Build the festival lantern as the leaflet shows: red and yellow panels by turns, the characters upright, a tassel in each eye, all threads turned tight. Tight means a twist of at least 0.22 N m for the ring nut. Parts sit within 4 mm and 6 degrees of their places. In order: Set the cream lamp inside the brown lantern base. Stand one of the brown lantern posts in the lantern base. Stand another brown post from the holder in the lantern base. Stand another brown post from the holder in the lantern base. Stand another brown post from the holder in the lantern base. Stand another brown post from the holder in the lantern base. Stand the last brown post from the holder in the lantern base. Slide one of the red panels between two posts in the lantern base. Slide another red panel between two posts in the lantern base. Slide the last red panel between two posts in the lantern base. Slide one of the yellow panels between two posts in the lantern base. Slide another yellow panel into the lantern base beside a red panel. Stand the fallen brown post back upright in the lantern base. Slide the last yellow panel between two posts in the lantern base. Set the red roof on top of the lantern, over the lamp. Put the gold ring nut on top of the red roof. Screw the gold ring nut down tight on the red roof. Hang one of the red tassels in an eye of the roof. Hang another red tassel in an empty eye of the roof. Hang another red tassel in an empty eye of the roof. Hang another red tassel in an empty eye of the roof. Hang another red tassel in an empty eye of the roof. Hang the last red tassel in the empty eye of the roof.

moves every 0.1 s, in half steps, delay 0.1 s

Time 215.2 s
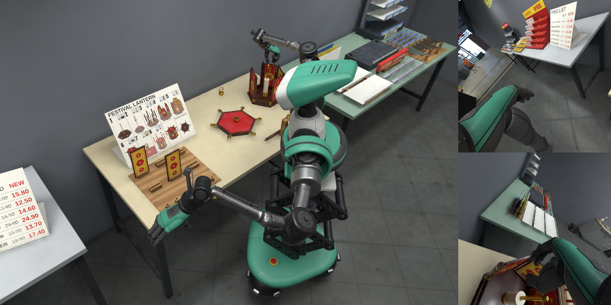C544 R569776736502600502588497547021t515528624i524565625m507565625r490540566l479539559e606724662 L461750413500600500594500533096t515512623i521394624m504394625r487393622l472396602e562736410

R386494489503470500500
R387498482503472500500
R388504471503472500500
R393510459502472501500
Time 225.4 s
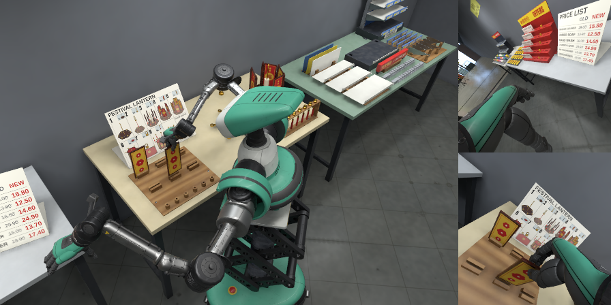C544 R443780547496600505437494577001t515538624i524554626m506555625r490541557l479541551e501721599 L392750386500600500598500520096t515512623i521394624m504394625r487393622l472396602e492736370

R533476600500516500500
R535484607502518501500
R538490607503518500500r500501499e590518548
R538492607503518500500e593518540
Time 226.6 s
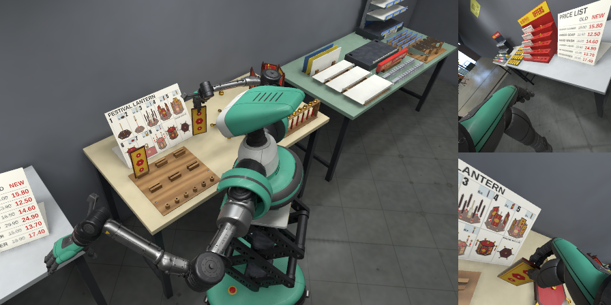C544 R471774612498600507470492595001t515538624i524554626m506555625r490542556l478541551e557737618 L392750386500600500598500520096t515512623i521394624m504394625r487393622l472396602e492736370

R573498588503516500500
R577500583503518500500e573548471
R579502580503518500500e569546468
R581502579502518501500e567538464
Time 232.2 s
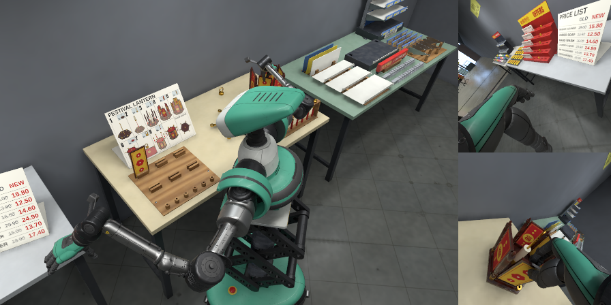C544 R562783699503599514538486592001t515538624i524553626m506555625r490542556l478541551e596757598 L392750386500600500598500520096t515512623i521394624m504394625r487393622l472396602e492736370

R503500500
R498504503498500499500
R495506506497500498500
R494506511494500498500
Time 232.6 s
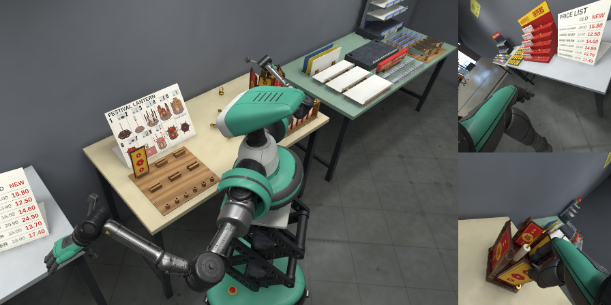C544 R562784699503599513538487592001t515538624i524553626m506555625r490542556l478541551e595757598 L392750386500600500598500520096t515512623i521394624m504394625r487393622l472396602e492736370

R494506513491500498500
R496504515490500500500
R500502516492500501500
R503502510
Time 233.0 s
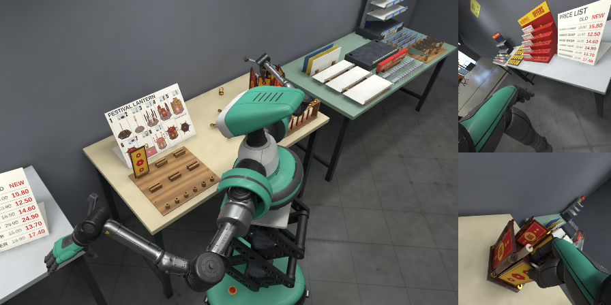C544 R561785701505600507538492592001t515538624i524553626m506555625r490542556l478541551e592755601 L392750386500600500598500520096t515512623i521394624m504394625r487393622l472396602e492736370

R502500504
hold
hold
hold
Lr500502500
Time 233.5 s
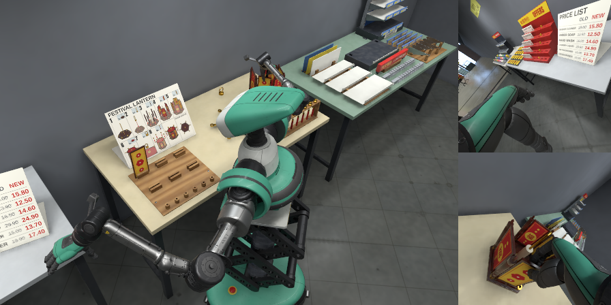C544 R561785702504600505538494592001t515538624i524553626m506555625r490542556l478541551e591754603 L392750386500600500598500520096t515512623i521394624m504394625r487393622l472396602e492736370

Li501500500m501500500r500520501l501508504
Li502500500r501552487l503537506
Li502500500m502500500r502561457l507561486
Lr502540448l506552460
Lr502512463l504525456
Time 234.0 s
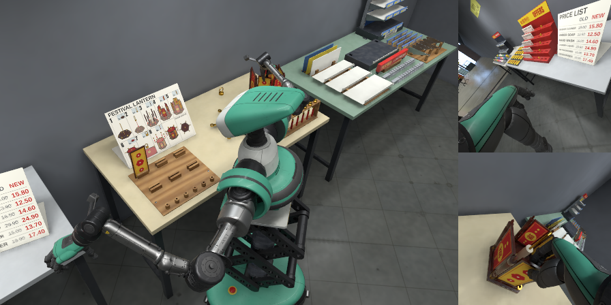C544 R561785702504600505538494592001t515538624i524553626m506555625r490542556l478541551e591754603 L392750386500600500598500520096t515512623i523395624m505394625r489448605l475437606e492736370

Lr501501488l500503472
Lr500500498l500500492
R500500500 L502502504t500498501i500506501m500503500r500500497l500499496
R500506500 L508512529500502500500t500492501i500511501m500508500
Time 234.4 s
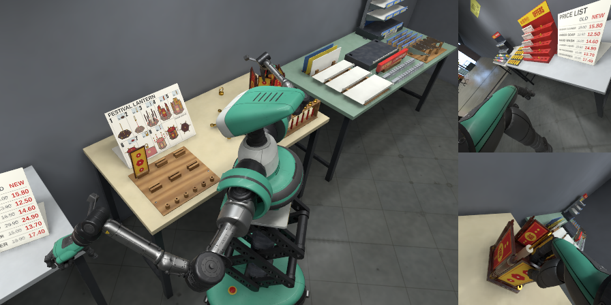C544 R561785702504600505538494592001t515538624i524553626m506555625r490542556l478541551e591754603 L392750386500600500598500520096t515512623i523394624m506394625r490460569l479462562e492736370

R500512500 L517524556500506500500t500489501i501514500m500512500
R500512500 L525534581500508500500t500488500i501512500m500512500
R500510500499500502500t502509498i498495498m500495498 L528540593503508500500t500488500i500512500m500512500
Rt501503499i499498499m500498499 L529542599503508500500t500487500i500513500m500512500
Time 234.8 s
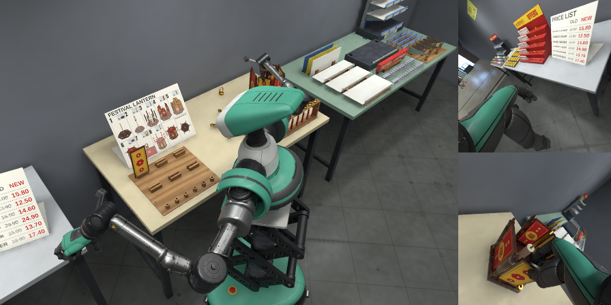C544 R561787702504600505538493592001t515538624i524553626m506555625r490542556l478541551e591755602 L396754397499600500599501517078t515501624i524410625m506406625r490460566l478461560e494736369

Rt500499500i500501500m500501500 L529542599503510500500t500486500i500512500m500512500
Rm500502500 L529542599503510500500t500488500i500512500m500512500
Rt500499500i500502500m500502500 L529542596503510500500t500490500i500505500m500512500
R500498500t500498500i500502500m500503500 L529542596501508498500t500491500i500505500m500505500
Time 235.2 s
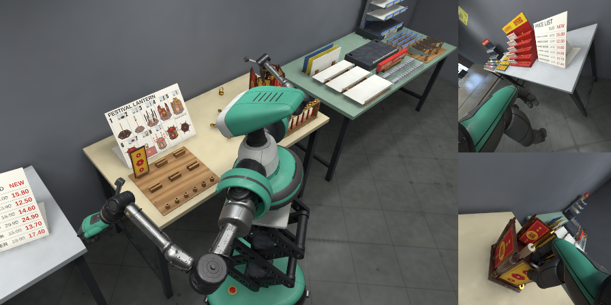C544 R561788702503600505538494592005t515536625i524555626m506557625r490542556l478541551e591755602 L402763417499600502599501511046t515484624i524426625m506421625r490460566l478461560e494737369

R500492500t500495500i500507500m500505500r500499501l500499501 L527542598503508500500t500498500m500505500
R498468499t500493500i500509500m500507500r500497503l501497503e495500503 L529542599503510500500t500497500
R492442491500496500500r500498506l500498505e495500503 L530542598503510500500i500502500
R467442471500484500500l500499504 L529542596503508500500t500491498i499505499m500504498r500499498l501500498
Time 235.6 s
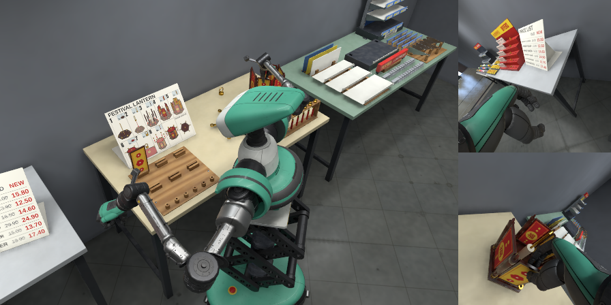C544 R561785702503600505538494592015t514531625i524561626m506562625r490541557l478540552e590755603 L409772438500600503600500504033t515478624i524431625m506429625r490460566l478461560e488740372

R441458449500470500500r500500503 L527542598501508498500t500499500i500501500m500501500r500500499l501500500e446520529
R428470436498464499500r500500502l500501503 L527542598501510498500i500498500
R424474432497462500500r500500502 L527540598502510501500r500500501l500500501
R421474433497462500500r500500502l501500502 L530542598502508501500
